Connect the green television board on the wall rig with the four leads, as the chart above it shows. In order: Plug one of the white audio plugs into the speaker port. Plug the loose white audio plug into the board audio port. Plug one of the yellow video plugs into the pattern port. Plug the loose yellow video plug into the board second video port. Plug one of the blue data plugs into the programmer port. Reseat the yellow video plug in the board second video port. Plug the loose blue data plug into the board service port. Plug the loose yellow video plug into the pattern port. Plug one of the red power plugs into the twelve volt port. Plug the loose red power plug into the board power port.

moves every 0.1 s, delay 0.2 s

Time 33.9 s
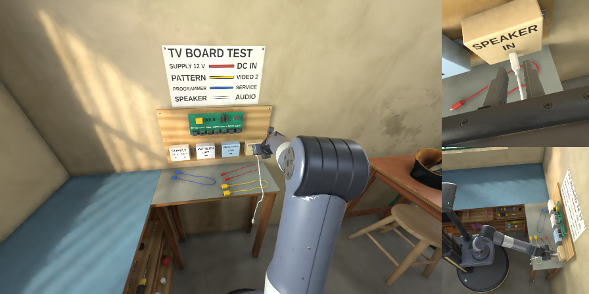C531 R549608414491570571599501512033e539533296 E492532

R503497460494507511500
R503500462493508514500
R503501463493508515500
R503501466492509514500
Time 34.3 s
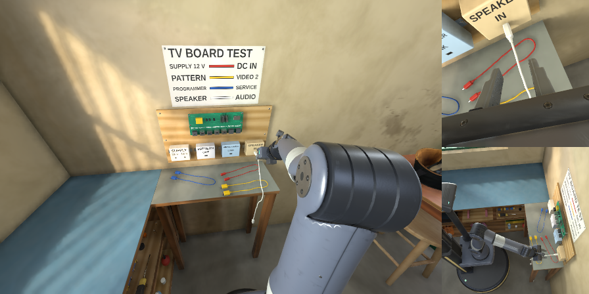C531 R550606397486573567599517502040e538529283 E492532

R503501467492509514500
R503502469492510515500
R503502471493510514500
R502503473493510514500
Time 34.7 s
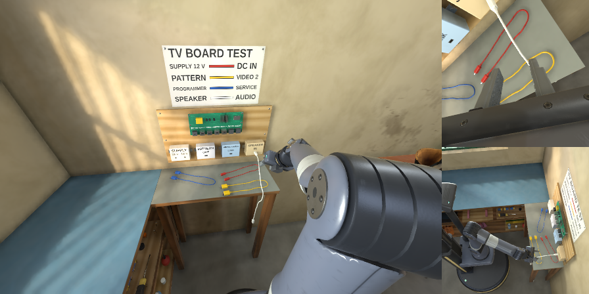C531 R552607383479576561592537485040e537528274 E492532

R502504475493510514500
R502506478493510513500
R503508479493511513500
R503513479492511514500
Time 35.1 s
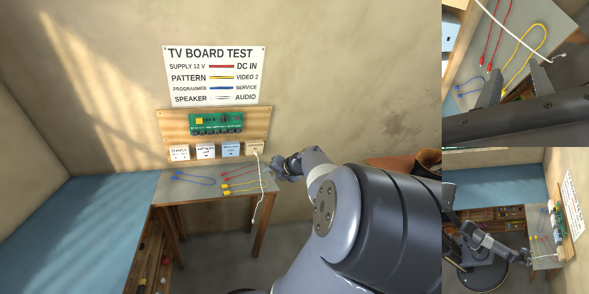C531 R552608372472577557579552468040e535527269 E492532

R502517479492511513500
R502520481493511513500
R502522482494512513500
R502524484493512512500
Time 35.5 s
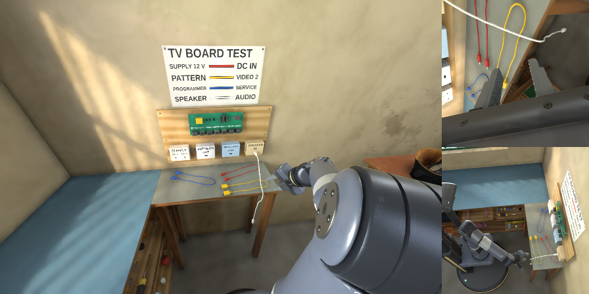C531 R553615363466577554559562449040e536527269 E492532

R502525486493512512500
R502525490493512512500
R501525492493512512500
R501527494493512512500
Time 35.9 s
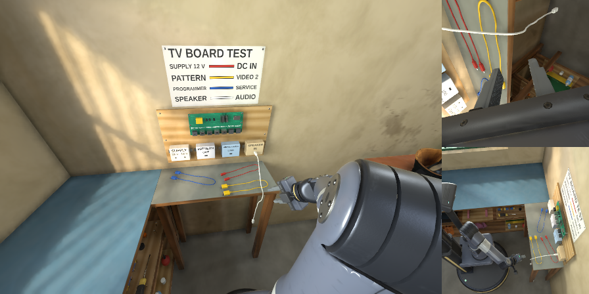C531 R554626357461576553537565434040e539528273 E492532

R501527496493512512500
R501528497493513512500
R500529497494513511500
R501530497494513511500
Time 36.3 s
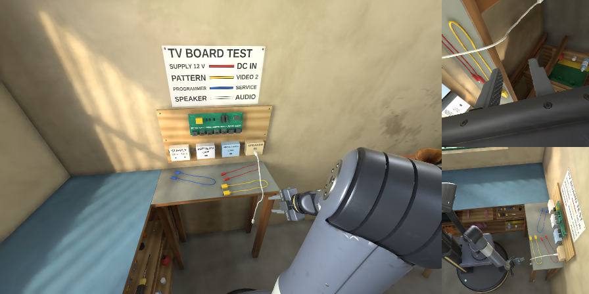C531 R554638355457574552511562422040e546530281 E492532

R501531497493513511500
R500532498493513510500
R499532498494514510500
R500532498494514511500
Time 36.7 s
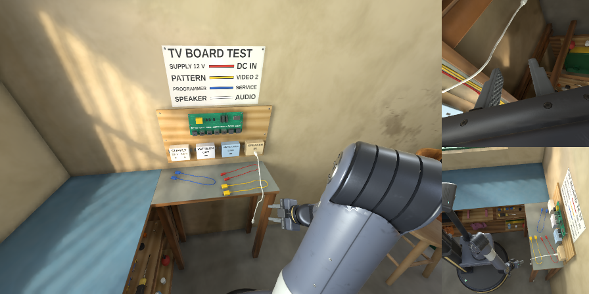C531 R554651354456572554485553417040e555534292 E492532

R500531498494514511500
R500530498493514510500
R500528498493514510500
R499527499494514510500
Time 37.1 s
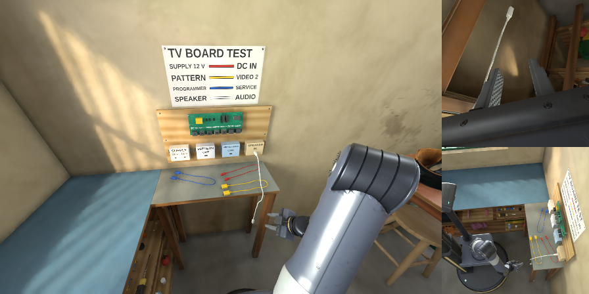C531 R554665353456570556460541418040e565542303 E492532

R498526501494515509500
R497524504493515509500
R497522507493515509500
R497522510494515509500
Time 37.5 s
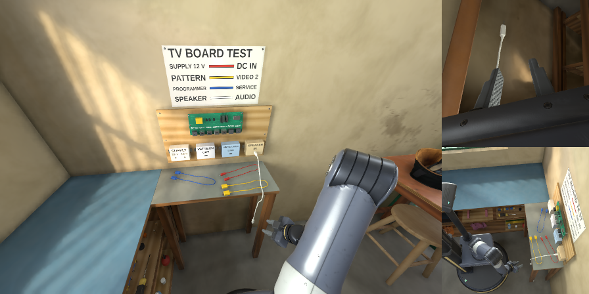C531 R553677354459570559438525426040e572551312 E492532

R496521511494515509500
R495519512494514509500
R495518514494514508500
R496514511495511506500
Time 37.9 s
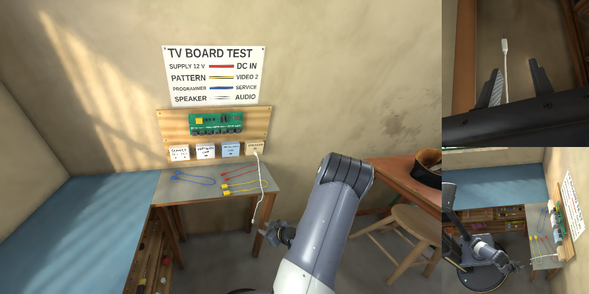C531 R552686358462570561420509440040e573560322 E492532

R497509508497508504500
R498504504
R499501501500501501500
hold
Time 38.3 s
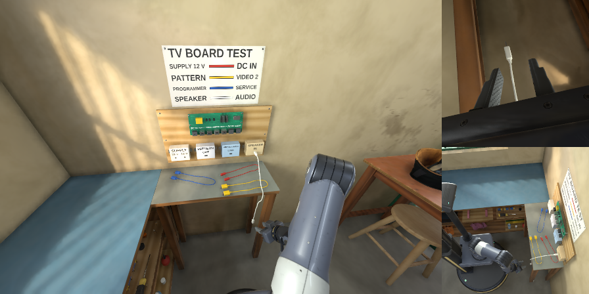C531 R550691362465571561413500451040e571564327 E492532

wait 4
R499500500
hold
hold
R500502502500502500494
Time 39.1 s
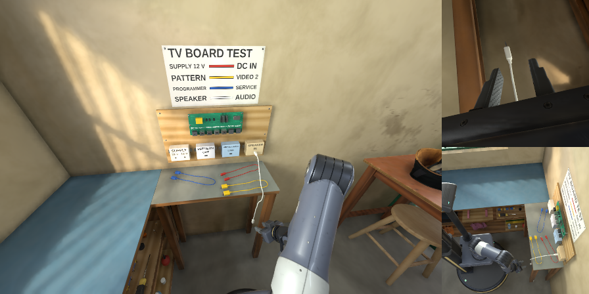C531 R550691362465571562413500451040e571565327 E492532

R499505506500503500500
R497509511501505500500
R497512515502507499500
R497514517502508499500
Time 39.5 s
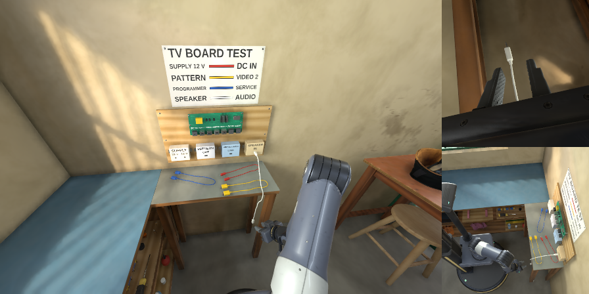C531 R550692364467571563411500454034e570567330 E492532

R497513517502507500500
R496512516501505500500
R496512513501503500500
R497510511501502500500
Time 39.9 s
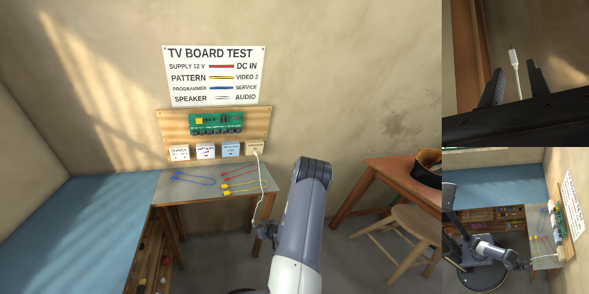C531 R548699371474569568407501463034e565574337 E492532

R497509509
R497506506
R499504503
R500501502
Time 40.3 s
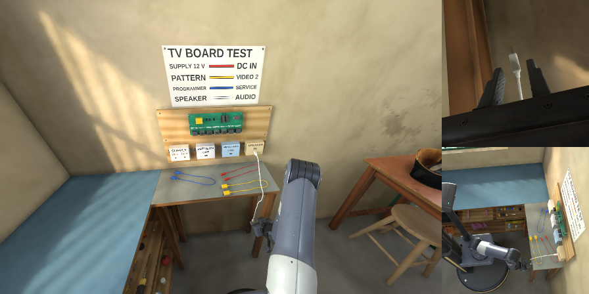C531 R547703376476569569406502465034e563578341 E492532

hold
hold
R500500500500500500466
hold
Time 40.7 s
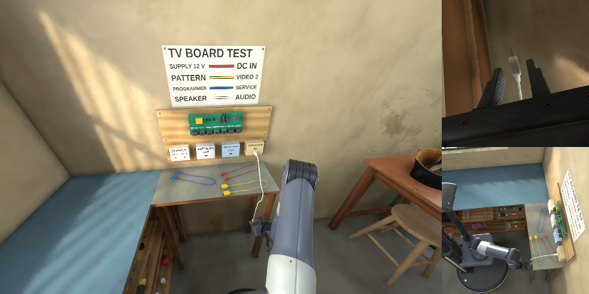C531 R547704377476569569406502465034e562579341 E492532

hold
R500499499
hold
hold
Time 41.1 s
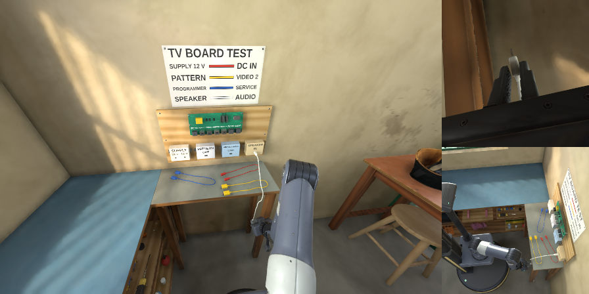C531 R547704377476569569406502465011e562579341 E492532

hold
hold
R501498496500498498500
R502497491501495496500
R504495485503492494500
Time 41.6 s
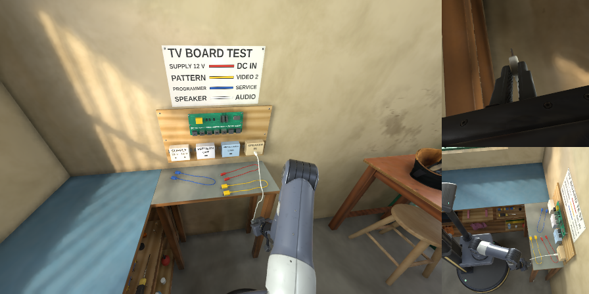C531 R547704376476569568407503464011e563578341 E492532

R505493479504489491500
R506490478504487489500
R506489477504486489500
R505488479504486489500
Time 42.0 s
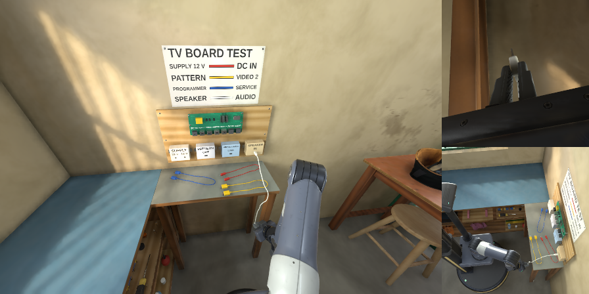C531 R549701369474569568415517451011e568576337 E492532

R505486481504485488500
R504485484504486489500
R503483486505486489500
R502481487505486488500
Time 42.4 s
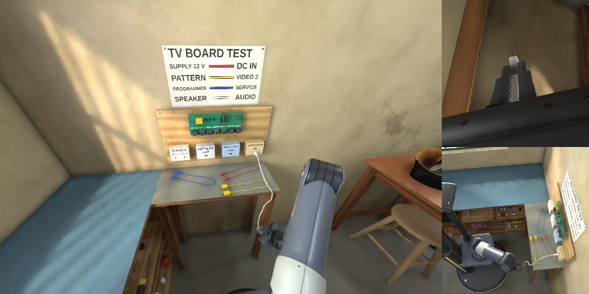C531 R551695360471569566431533436011e573570330 E492532

R502480489505486489500
R502477489505486489500
R502475490505486489500
R501474492504486489500
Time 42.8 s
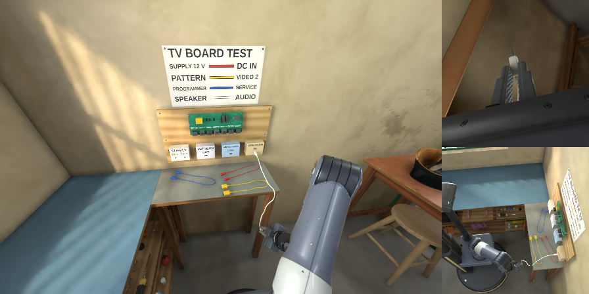C531 R552686355469569566453549426011e574561322 E492532

R501473493505486489500
R500472494505486489500
R500471496505486489500
R499471498505486489500
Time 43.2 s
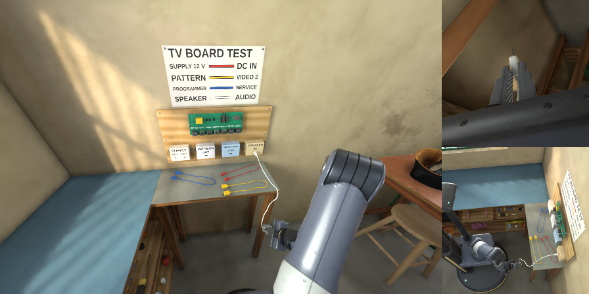C531 R552674352467570564479560423011e569549311 E492532

R499471499506486489500
R499469500506486489500
R499468501506486489500
R498465502506486488500
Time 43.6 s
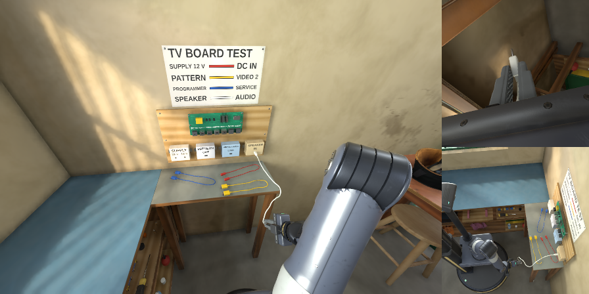C531 R552662352465570563506568427011e560538299 E492532

R498463502506487488500
R497461502506489488500
R496459502507490487500
R496458502507489486500
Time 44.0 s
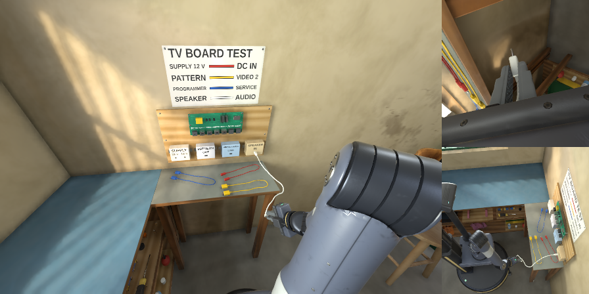C531 R551646353466571562532571437011e547530283 E492532

R497460503506489487500
R496459504506489486500
R495459505506490486500
R494460509506490486500
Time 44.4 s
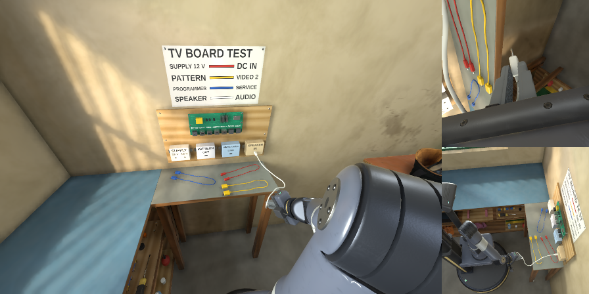C531 R550628354471571564556567451011e533527265 E492532

R494460512506489486500
R493461515506489485500
R492463517505490485500
R491465519505490486500
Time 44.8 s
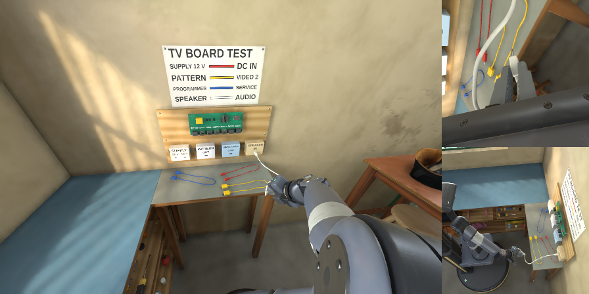C531 R547610359477571566576556467011e528528254 E492532

R491466522505489486500
R491469524505489485500
R491472525504490485500
R490475527504490486500
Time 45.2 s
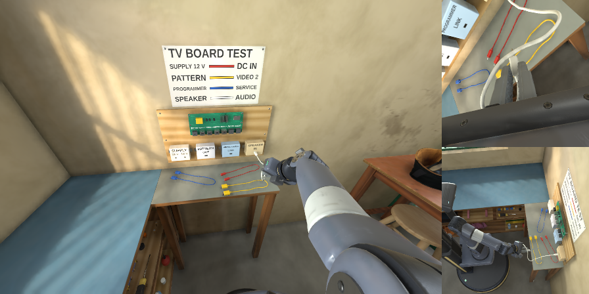C531 R543596368482571568591538484011e529528252 E492532

R490476530504489485500
R490480533503489485500
R490483535503490486500
R490487537503491487500
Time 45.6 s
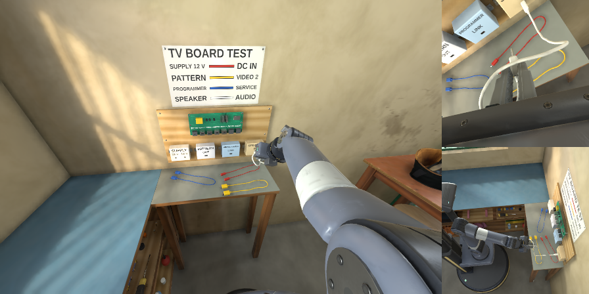C531 R539586381487571569599517501011e532527259 E492532

R489489540503493489500
R490493540502495493500
R491495538
R494497530501499499500
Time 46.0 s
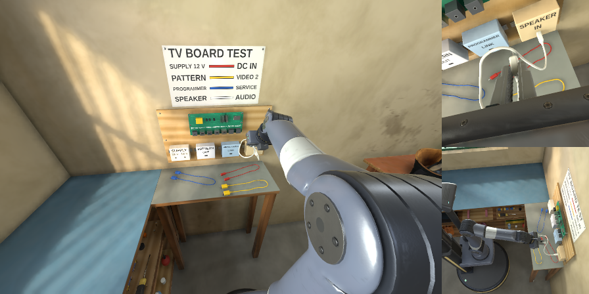C531 R534581398491571570599501512011e534528273 E492532

R496498519
R498499508
hold
R501499499
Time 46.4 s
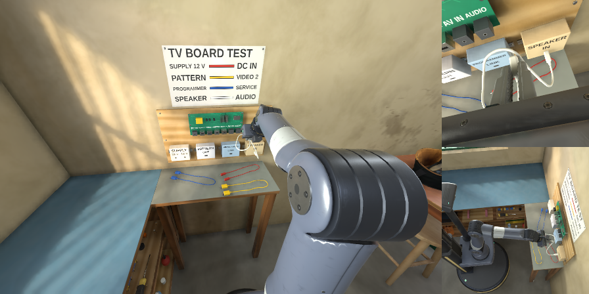C531 R532581407491571570599500513011e534529282 E492532

hold
hold
hold
R501500497498500499500
R501501495495500499500
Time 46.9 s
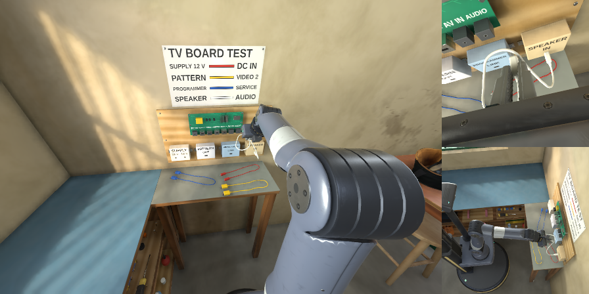C531 R532581407491571570599500513011e534529282 E492532

R501502491490500499500
R502502487486500499500
R502503484483500498500
R502503483482500498500
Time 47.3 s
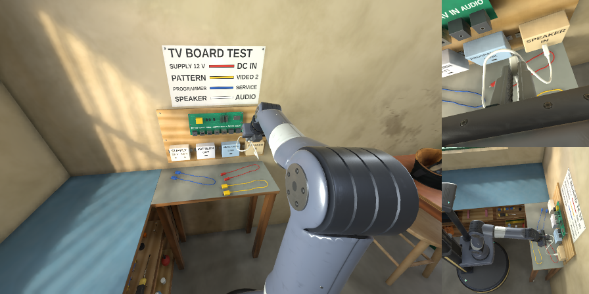C531 R533581404492580560599500513011e534529284 E492532

R503503483482500498500
R503503482481500498500
R503503481481500497500
R502502482482500497500
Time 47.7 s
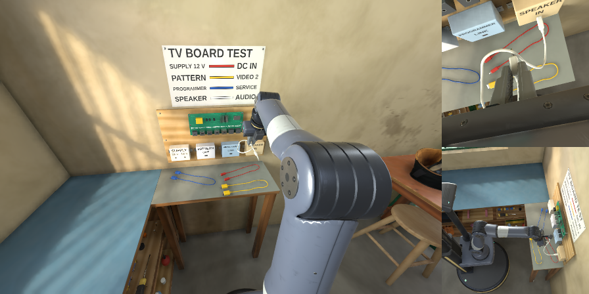C531 R534583396495593536599500513011e534531290 E492532

R502502483483500498500
R502502485485500499500
R501501489489500499500
R501500493493500499500
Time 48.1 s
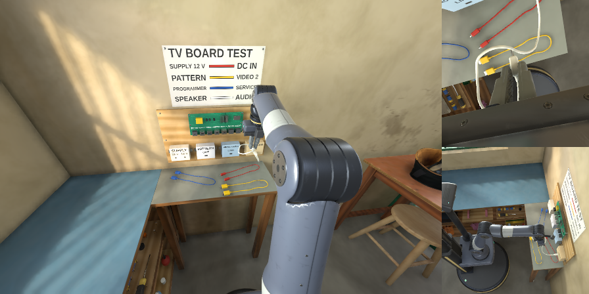C531 R534584389498599512599500513011e534533297 E492532

R501500496496500499500
hold
hold
hold
